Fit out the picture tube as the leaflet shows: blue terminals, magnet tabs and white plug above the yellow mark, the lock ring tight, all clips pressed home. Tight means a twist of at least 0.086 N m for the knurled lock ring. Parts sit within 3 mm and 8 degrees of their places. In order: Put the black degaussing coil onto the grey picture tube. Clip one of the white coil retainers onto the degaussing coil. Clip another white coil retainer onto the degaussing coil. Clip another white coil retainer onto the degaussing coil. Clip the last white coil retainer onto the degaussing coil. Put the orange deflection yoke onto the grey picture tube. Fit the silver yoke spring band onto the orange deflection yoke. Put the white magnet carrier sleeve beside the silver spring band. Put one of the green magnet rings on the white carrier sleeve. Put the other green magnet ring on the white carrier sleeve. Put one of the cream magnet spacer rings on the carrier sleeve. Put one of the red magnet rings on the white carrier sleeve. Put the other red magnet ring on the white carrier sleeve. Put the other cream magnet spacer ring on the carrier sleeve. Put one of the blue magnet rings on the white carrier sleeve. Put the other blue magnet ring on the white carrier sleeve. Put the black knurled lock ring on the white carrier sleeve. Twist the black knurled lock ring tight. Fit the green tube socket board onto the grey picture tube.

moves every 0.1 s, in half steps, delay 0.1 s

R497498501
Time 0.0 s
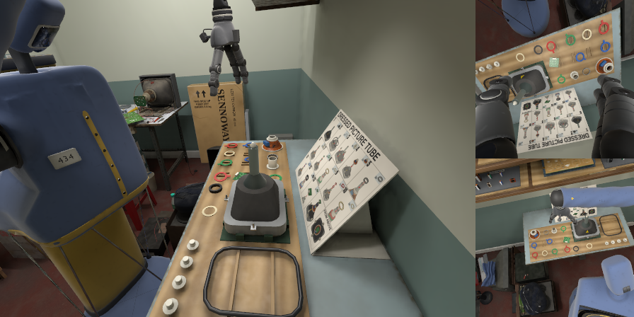C528 R493534442500600500548500588152t500408677i515590678m485590678e437449348

B498500505
B495499518
B490498535
B485496550
B482495561
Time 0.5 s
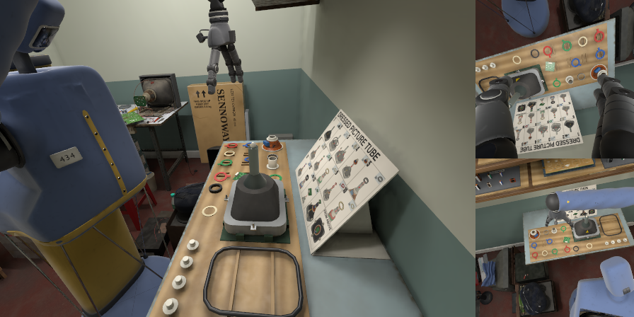C528 R489534453500600500542500591152t500408677i515590678m485590678e439449353

B480495567
B480496567
B482496561
B485497551
B489498536
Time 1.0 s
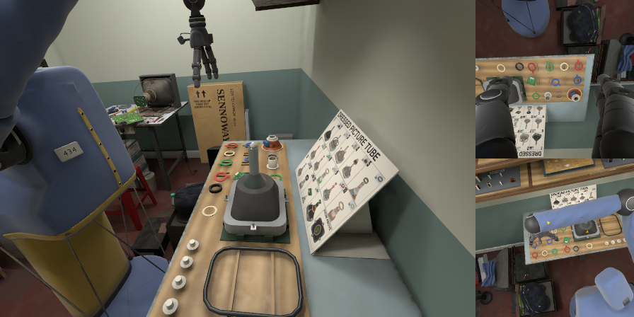C528 R466534487500600500520500598152t500408677i515590678m485590678e441449378

B494499518
hold
hold
hold
hold
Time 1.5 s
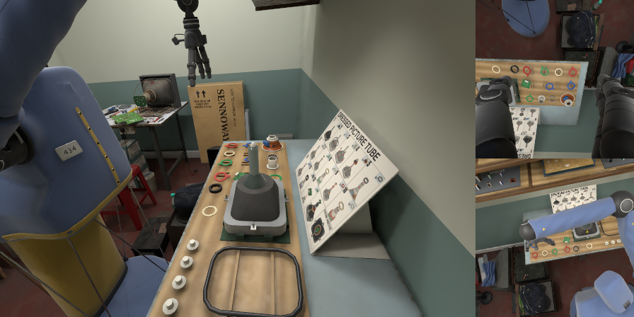C528 R461534493500600500515500599152t500408677i515590678m485590678e440449385

R496498483500494500500t500502500i500498500m500498500e491486481
R498500462500488500500t500511500i500489500m500489500e477468460
R499500435500482500500t500512500i500488500m500488500e460448434
R501500414500476500500t500510499i500489499m500489499e450440417
R499500398500470500500t500508499i500490499m500490499e461454402
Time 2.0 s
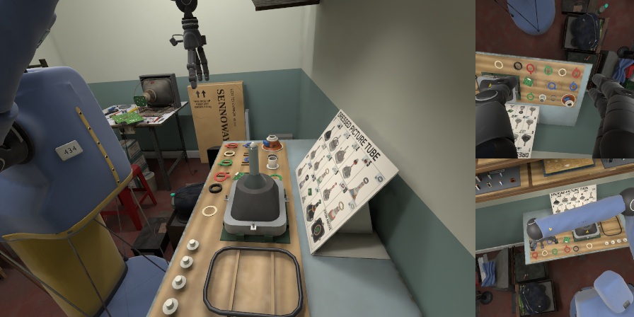C528 R461535483500600500505500600137t500419677i515579679m485579679e435443377

R499502392502468501500t500506500i500489500m500489500e481478393
R503504389500468500500t500506500i500488500m500488500e489490390
R504504389500468500500t500506500i500488500m500488500e486492397
R502502390499468502500t500507500i500488500m500488500e483494400
R499502392497468501500t500508500i500488500m500488500e478496402
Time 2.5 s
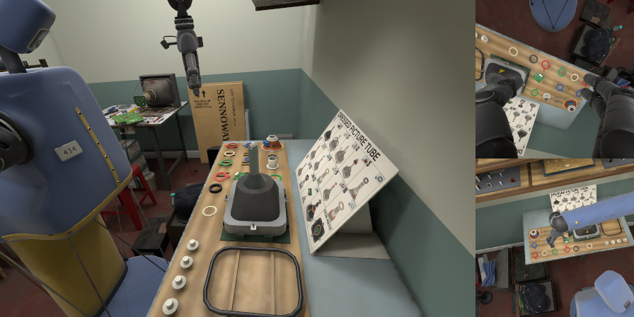C528 R462536454501600501476499597109t500430677i515561678m485561678e428435350

R501502392497468501500t500509500i500488500m500488500e473498407
R501502392498468499500t500509500i500488500m500488500e468498409
R503504393498468499500t500509500i500488500m500488500e466500410
R501504392497468501500t500510500i500488500m500488500e464500414
R503502393497468501500t500510500i500488500m500488500e462502415
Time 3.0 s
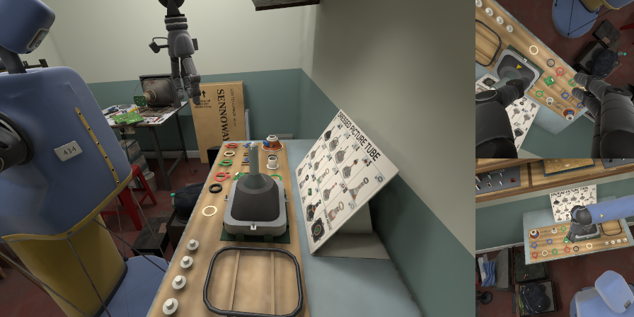C528 R463538424501600501449500586077t500443677i515543678m485543678e420435323

R502502395498468499500t500511500i500488500m500488500e457504415
R500504394498468499500t500512500i500488500m500488500e454508418
R501502392497468501500t500512500i500488500m500488500e452510422
R501502392497468501500t500512500i500495500m500495500e451510424
R503502393498468499500t500512500i500495500m500495500e451512426
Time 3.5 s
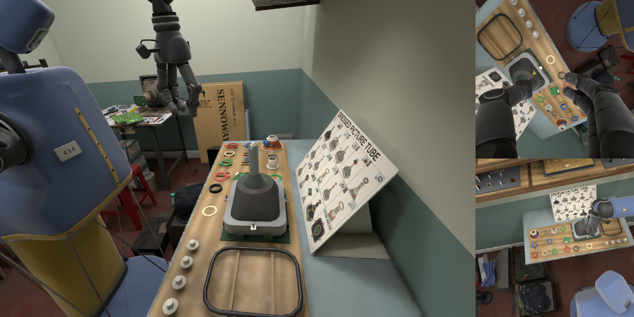C528 R463539395500600501426499567042t500461677i515525678m485525678e409437300

R503502393498468499500t500513500e449514429
R503502393498468499500t500503499i500497499m500497499e448516433
R501504392498468499500t500510496i500490497m500490497e448518437
R501502392496468498500t500502500i500499500m500499500e449518440
R501502392496466498500t500510498i500495499m500495499e452520443
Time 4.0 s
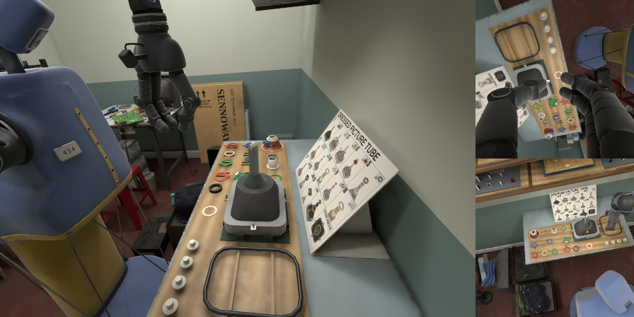C528 R464541366500600501409499542020t500476675i515518677m485518677e395441281

R502502395498468499500t500499502i500505502m500505502e452520448
R503502404497470501500t500499501i500504501m500504501e456520454
R503500415496474498500e463518463
R501498440496482498500e474514474
R501498461498490499500e485508485
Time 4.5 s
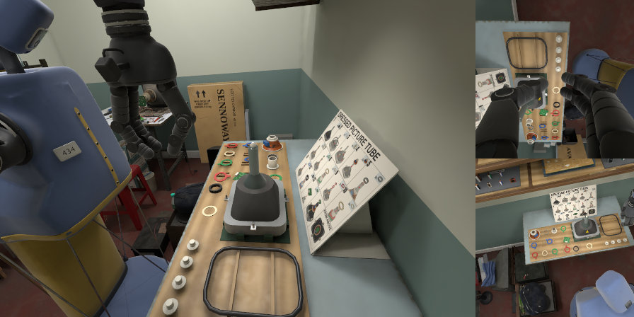C528 R465542340500600501401500516023t500477676i515522678m485522678e382447267

R500498485497494501500e493504495
R499496497
hold
hold
hold
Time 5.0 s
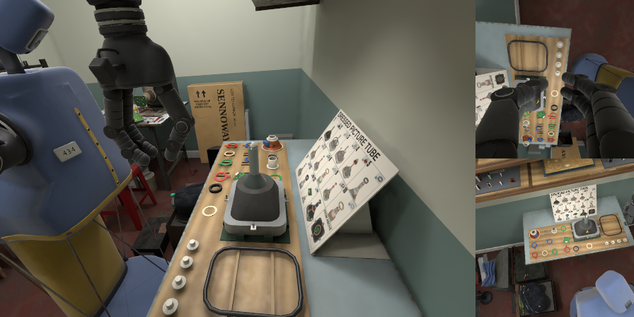C528 R465542336500600500401500512023t500477676i515522678m485522678e380447266

hold
hold
R498496506
hold
R498496506
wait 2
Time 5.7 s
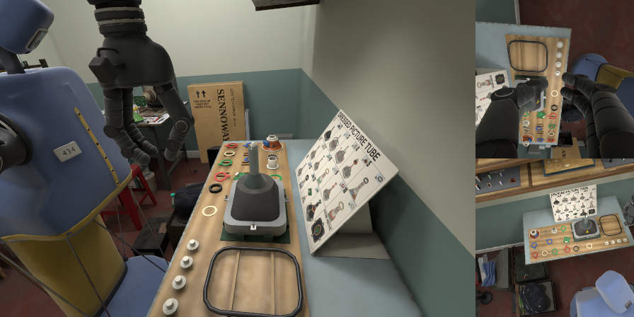C528 R465542337500600500401500512023t500477676i515522678m485522678e380447266

R497500501
R497506501e499514493
R498516504e498524495
R498528504e500534496
R498538504e500542494
R497546503e501550492
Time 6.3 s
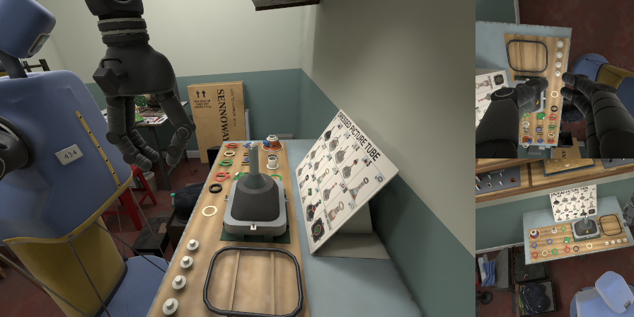C528 R465546337500600500401500512023t500477676i515522678m485522678e380451266

R497552501e502554490
R499546502e501550492
R498540504e500546496
R498538504e500546496
R497538503e498546495
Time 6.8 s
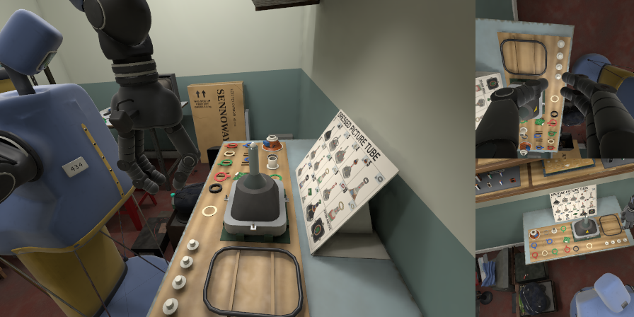C528 R465558337500600500401500512023t500477676i515522678m485522678e381463265

R499538502e498546495
R499540502e500548496
R498542504e500550496
R497542503e500550496
R497542503e498548495
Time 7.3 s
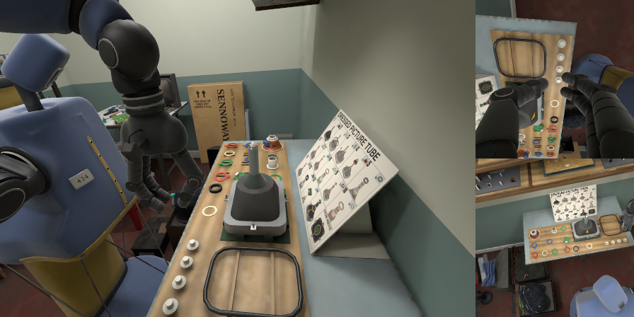C528 R465570337500600500401500512023t500477676i515522678m485522678e381474265

R499542502e500548496
R499544502e500548496
R498540504e500548496
R498538504e498548495
R498542504e500550496
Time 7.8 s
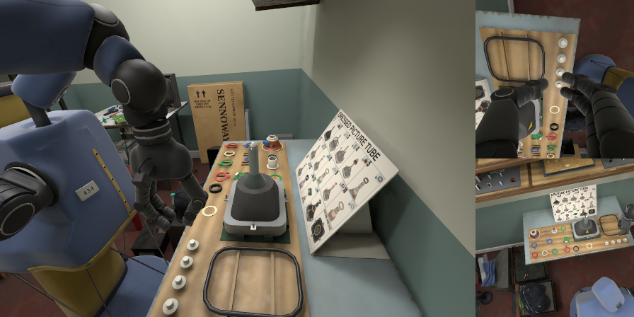C528 R465582337500600500401500512023t500477676i515522678m485522678e381486265

R497544501e500550496
R497540501e498548495
R499530502e494542498
R498520504e496534500
R498508504
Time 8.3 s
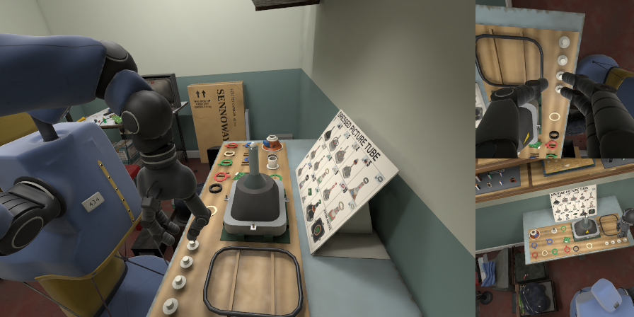C528 R465593337500600500401500512023t500477676i515522678m485522678e380497266

hold
hold
hold
hold
R513502501
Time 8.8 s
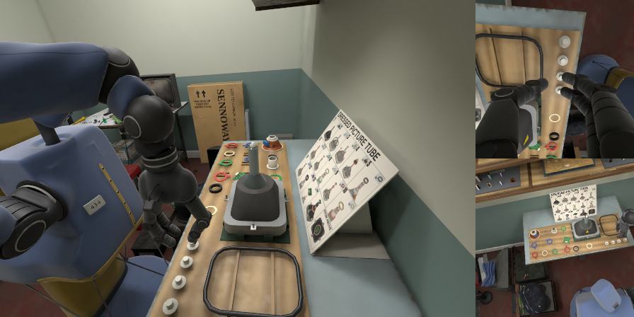C528 R465594337500600500401500512023t500477676i515522678m485522678e380499266

R529506499
R552512495499500497500
R570516494e543506516
R587520493e555504523
R599522491499500497500e565508527
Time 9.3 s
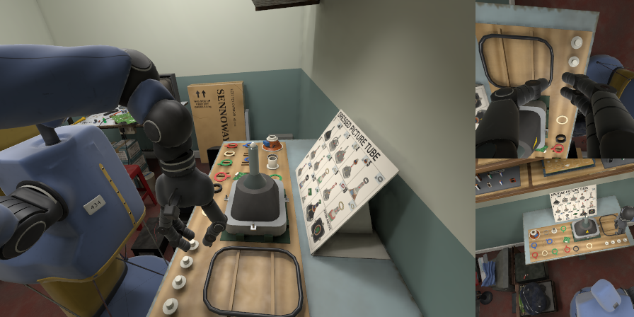C528 R475596335500600500401500512023t500477676i515522678m485522678e387500269

R606522490500500496500e568512528
R604524489e568516530
R604522489500502496500e569516533
R603522491e571518533
R603522491498500495500e568520535
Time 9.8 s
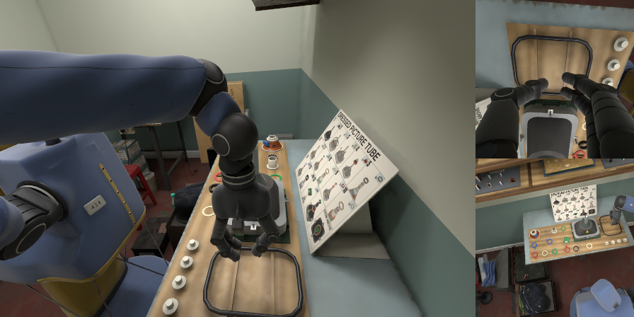C528 R502603332501600500401501513023t500476676i515522678m485522678e405502278

R597524490e566524534
R581526492498500495500e556524527
R561526495e543522518
R533522498500500496500
R513516501
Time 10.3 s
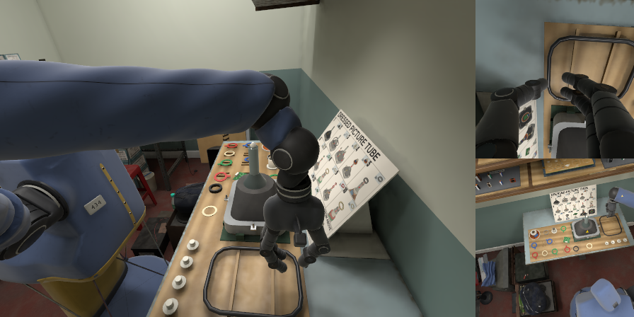C528 R525610329502600499401503513023t500476676i515522678m485522678e421506287

R501506503
hold
hold
R499498502
hold
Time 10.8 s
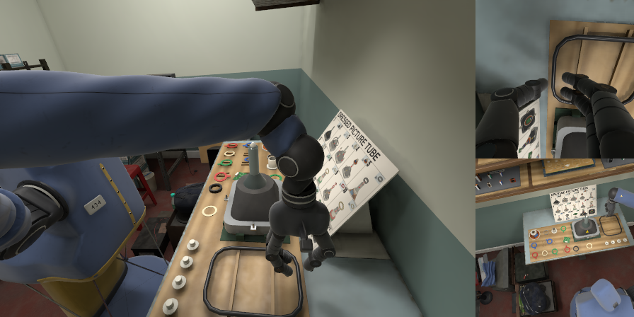C528 R527613329504600499401504513023t500476676i515522678m485522678e422508287

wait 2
R508510497
R518524494
R518536494
R510538498
R502530501
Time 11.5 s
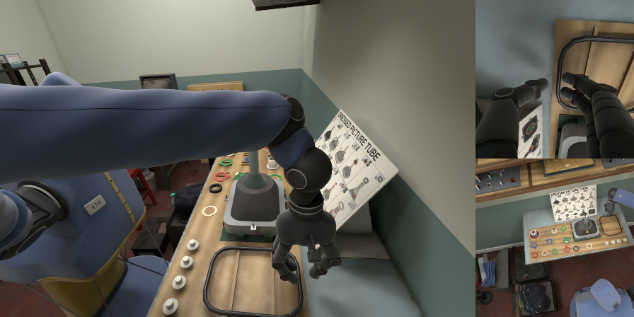C528 R530619328503600499401504513023t500476676i515522678m485522678e425511287

R499522502
hold
hold
R499498502
hold
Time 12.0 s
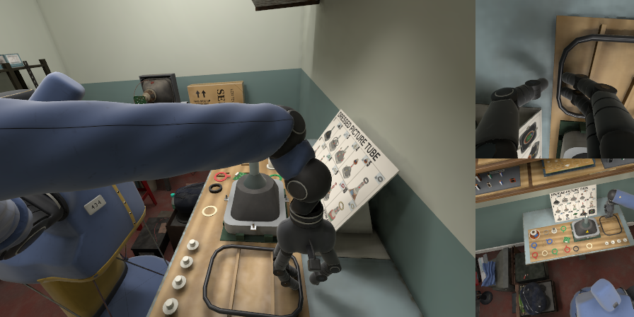C528 R530623328504600499401504513023t500476676i515522678m485522678e427513285

Rt500503500
Rt500504500
R499500502t500504500
Rt500504500
Rt500504500
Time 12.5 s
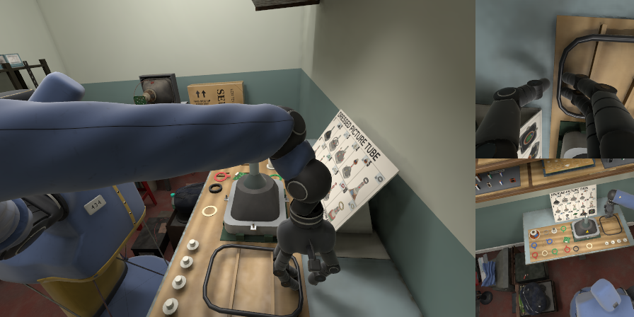C528 R530623328504600499401504513019t500480676i515522678m485522678e427514285

Rt500504500
Rt500504500
Rt500504500
Rt500504500
Rt500504500
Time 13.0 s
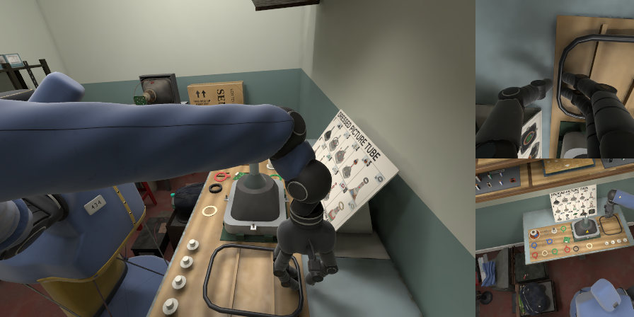C528 R530623328504600499401504513013t500487676i515522678m485522678e427514285

Rt500504500
Rt500499500i500499500m500499500
Rt500502499i500496499m500496499
hold
Rt500503499i500496499m500496499
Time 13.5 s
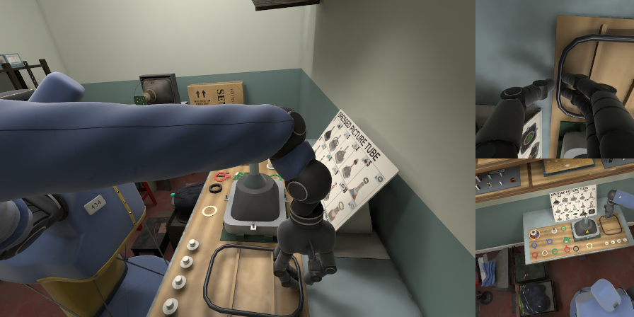C528 R530623328504600499401504513008t500490676i515521678m485521678e427514285

Rt500502499
Rt500502499
Ri500498500m500498500
hold
hold
Rt500501500
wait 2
R495480502t500502500
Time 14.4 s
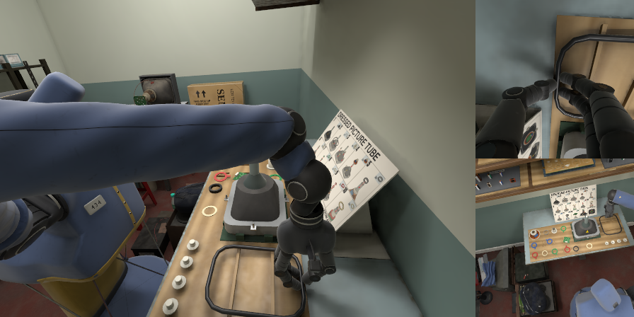C528 R530623328504600499401504513002t500493675i515518677m485518677e427514285

R492460503e488482508
R487436505500500496500i500498500m500498500
R481422505499500491500t500502499i500497499m500497499
R474420505497500486500t500497502i500499501m500499501
R481448503498500488500t500497502i500497501m500497501
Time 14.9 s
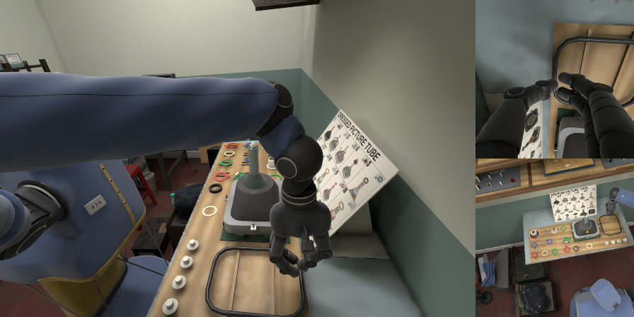C528 R528610328509600499401509513000t500495675i515515677m485515677e421508285

hold
Ri500496500m500496500
Ri500495500m500495500
Ri500495500m500495500
Rt500495500i500499500m500499500
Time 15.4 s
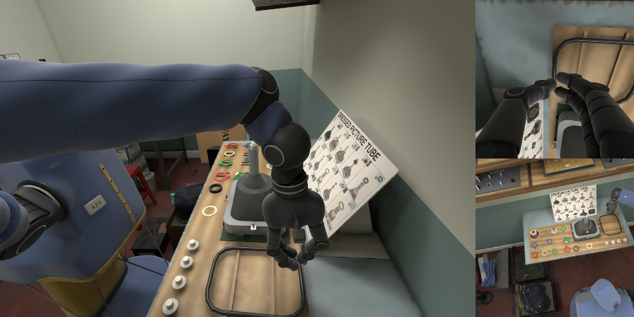C528 R527606328512599499402512512000t500492677i515511678m485511678e416506283

R504502502501500503500t500487500i500509500m500509500
R513508501500500506500t500485500i500513500m500513500
R522518500500500511500
R523526501502500512500t500495500
R517526501501500509500m500502500
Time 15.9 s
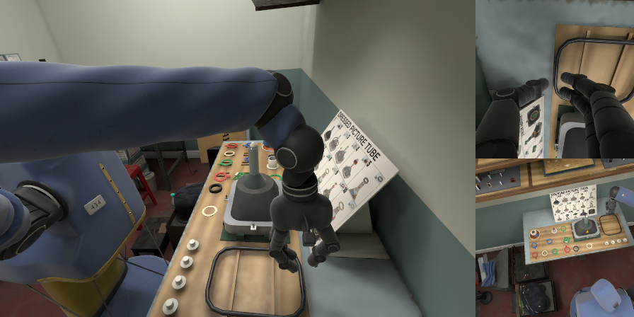C528 R530609328507600499401507512021t500477677i515521678m485521678e420507286

R506520500
R499508502
R497500501
hold
hold
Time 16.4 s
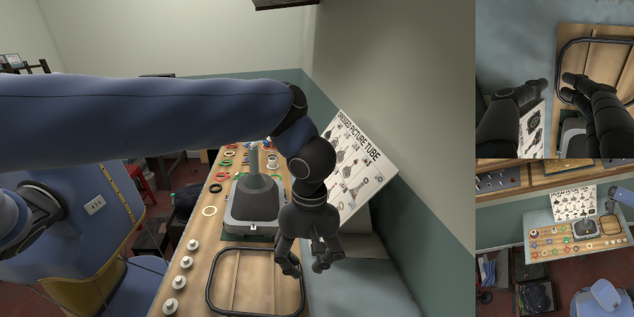C528 R531613328504600500401504512023t500476677i515522678m485522678e425509288

hold
R497512501
R494528500
R496540500
R497540503
R498532504
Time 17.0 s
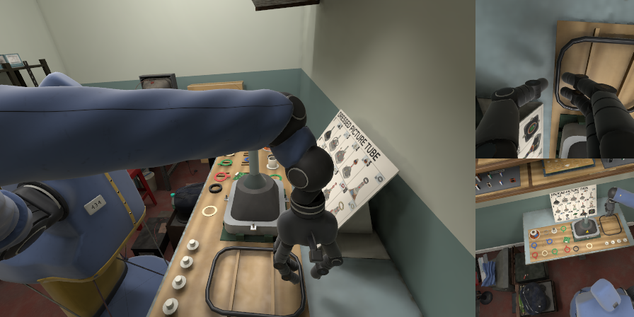C528 R531618328504600499401504512023t500476677i515522678m485522678e426512286

R497520501
R497508501
hold
hold
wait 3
R500496500e504498506
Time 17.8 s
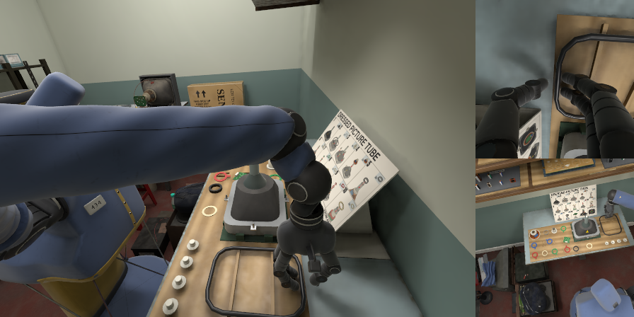C528 R530624328504600500401504512023t500476677i515522678m485522678e427515285

hold
hold
R497498503500500500500
hold
hold
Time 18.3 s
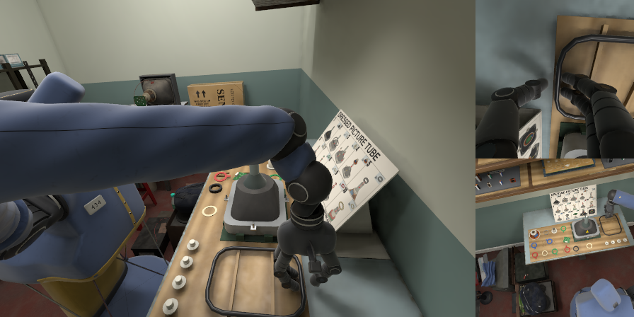C528 R530624327504600499401504512023t500476677i515522678m485522678e427514285

R498498504
R498500504
hold
R499498502
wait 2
Rt500505500i500495500m500495500
R499500502
Rt500505500i500495500m500495500
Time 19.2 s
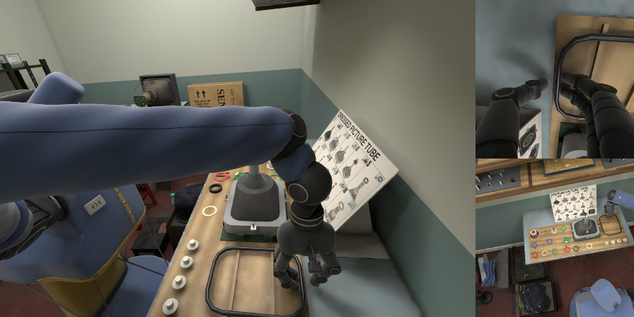C528 R530624328503600499401504512022t500477677i515522678m485521678e427514285

Rt500505500i500495500m500501500
Rt500505500i500495500m500501500
Rt500505500i500494500
Rt500505500
Rt500505500i500498499
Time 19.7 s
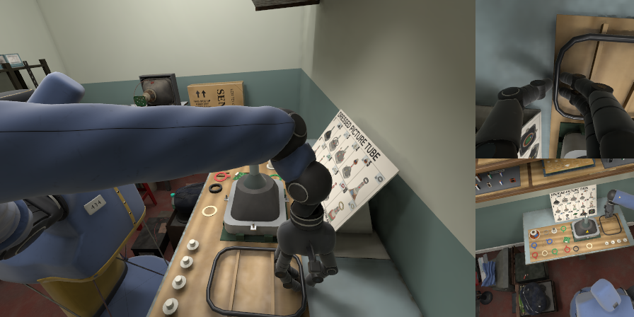C528 R530624328503600499401503513010t500486677i515518679m485519678e427514285

Rt500501500i500497499m500499500
Rt500504498i500493498m500495499
Rt500508495i500489496m500492497
Rt500510495i500487496m500491497
Ri500488496
Rt500510496
hold
R499496502
R497482503
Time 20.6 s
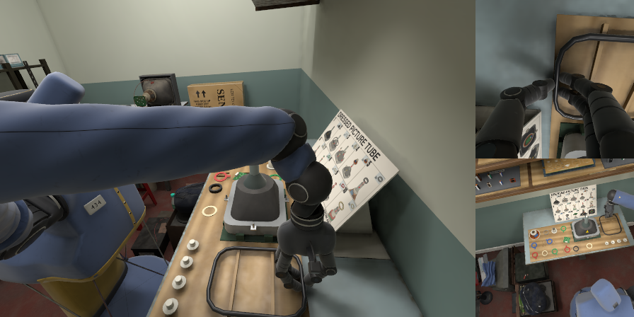C528 R530624328503600499401503513005t500489676i515516678m485517678e427514285

R494462504
R488438504500500496500
R481422505499500491500
R472416504497500486500
R468416504497500481500e435466475
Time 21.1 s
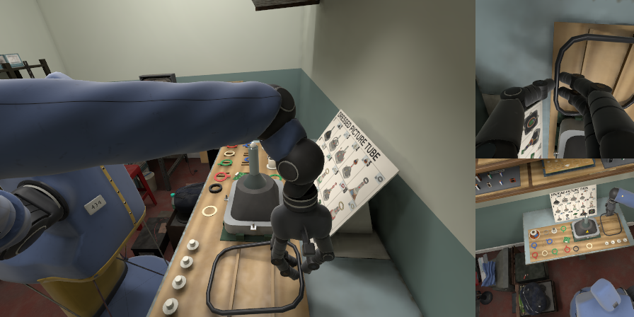C528 R528611328508600499401508513005t500490676i515516679m485517678e422509284

R460420507496500472500e419472460
R454422507497500466500e406480444
R447428508496500462500
R442432511495500459500e409512426
R437440511495500459500e420532422
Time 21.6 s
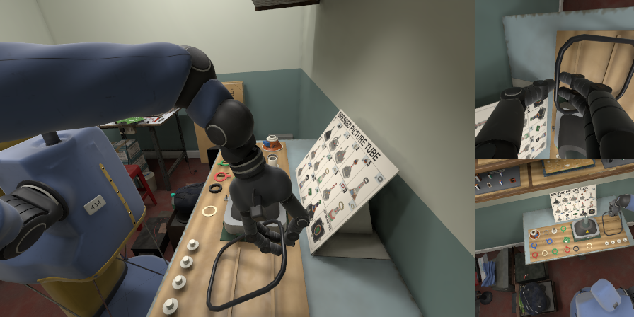C528 R517592329536593495408537512005t500490675i515517679m485518678e399502273

R436444508494500461500t500508497i500487495m500490496e422530431
R440454508496498468500e427522446
R449462509498492473500e432524450
R459466505501478477500e431548432
R468466500504462480500e424580412
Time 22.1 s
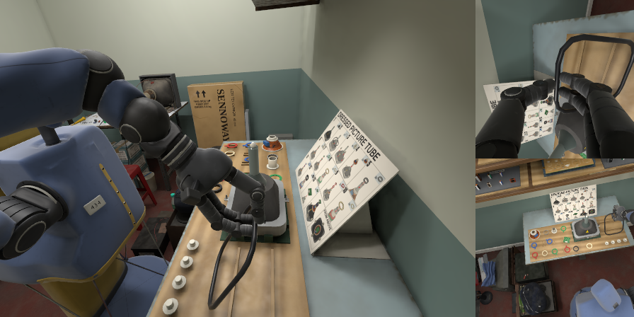C528 R503579331564577495424564507005t500490675i515517679m485518678e378508257

R476466496505450483500e425604404
R484468498504444484500e437614411
R493468506503442486500e463620422
R500470511505442489500e480610438
R503470514506444492500
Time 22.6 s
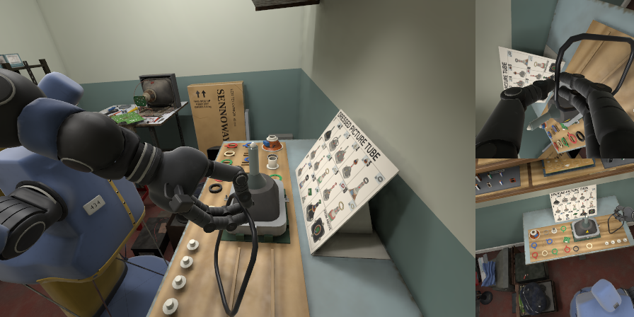C528 R499571332569566528438575477005t500490675i515517679m485518678e363531237

R506468518506444492500
R508470523508446492500
R512474524509448493500
R514474529512448492500e522524494
R514474534513448490500
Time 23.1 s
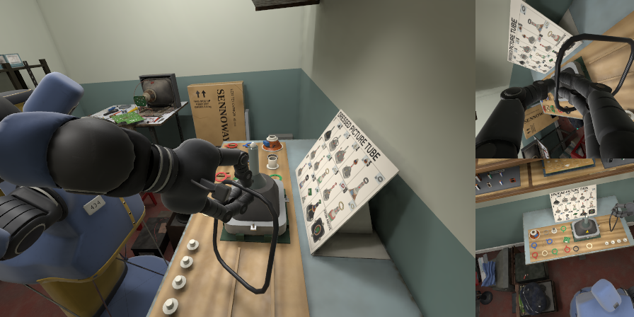C528 R501564338553559561459580457005t500490675i515517679m485518678e364544230

R513474542513450490500
R514476549512452492500
R515478563509452495500
R516482576506454496500
R514484588503462499500e580468542
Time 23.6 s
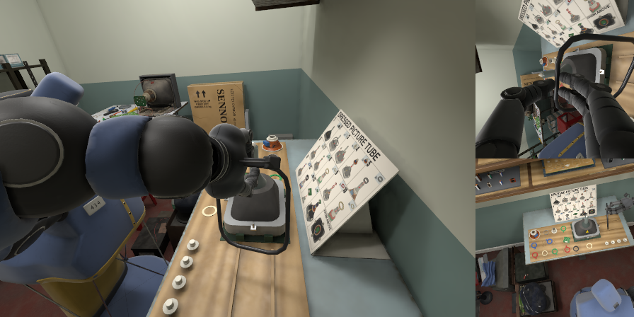C528 R504559351524551583485586452005t500490676i515517679m485518678e377544234

R512488591496474500500e573458548
R511488595487486501500e564446555
R510492597480496502500t500507497e558434565
R508496596472500504500e550414579
R509496594466500503500e547402595
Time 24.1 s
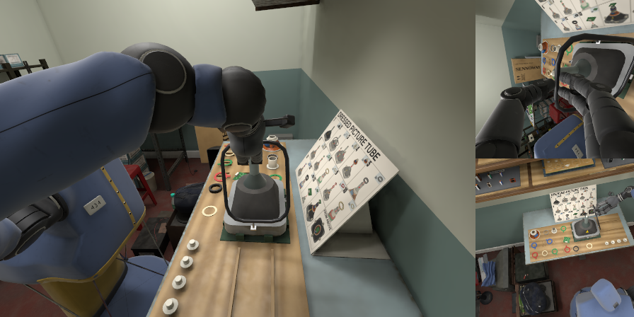C528 R508557375509559580492580441005t500490676i515516679m485518678e396530248

R508498590462500504500e552402610
R508502586457502504500e558412621
R507506577455502503500e560420628
R506512570455500503500e557426636
R505520561455500505500e553432643
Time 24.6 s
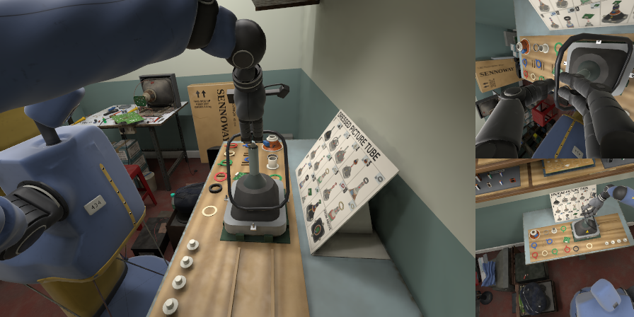C528 R510559396506584554490555417005t500490676i515516679m485517678e411507277

R504528554455500505500e553442649
R502540546453500504500e544446655
R502552538453500504500
R500562532455502505500
R499568528457502504500e509458657
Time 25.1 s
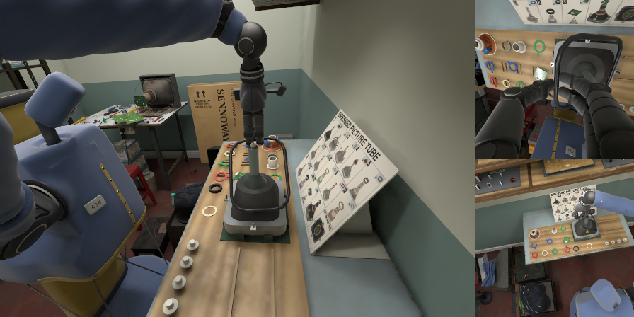C528 R511570407502598518488518402004t500490676i515516679m485517678e422491315

R502570522462500504500e503468644
R502568520469500502500e510486617
R501568518476500501500
R501566518480500501500
R501552518485500500500
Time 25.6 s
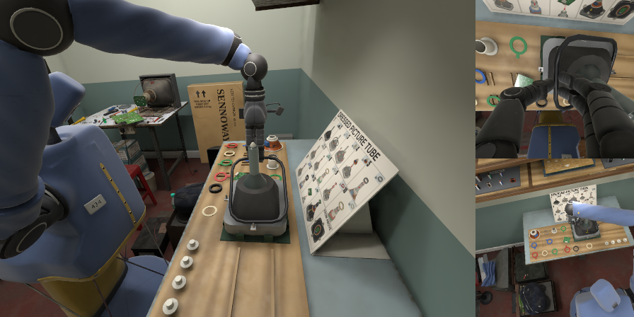C528 R512589412498600490488490401004t500489676i515515679m485516678e426486347

R500538515488500502500
R498520510491500501500
R498506506496500498500
hold
hold
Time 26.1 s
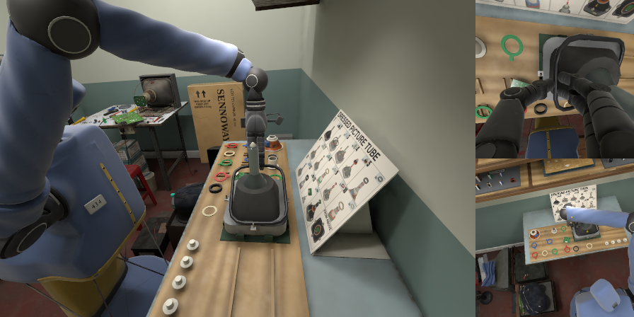C528 R512596414498598483488483402004t500488676i515515679m485516677e429488357

hold
hold
R497512507498500499500
R495526511496500500500
R494536515493500501500
R496536516491500501500
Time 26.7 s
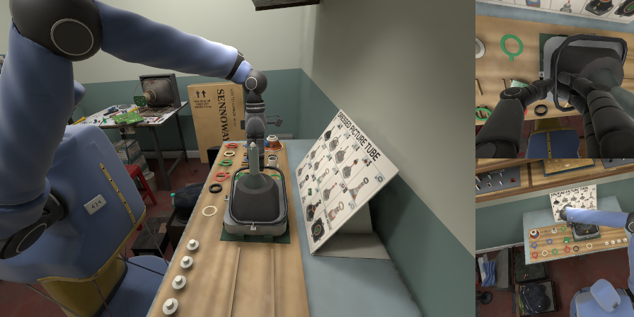C528 R512599415498598482488482402004t500488676i515515678m485516677e431489358

R497530512489500500500
R496522509489500500500
R498510506
Rt500510496i500491496m500494498
hold
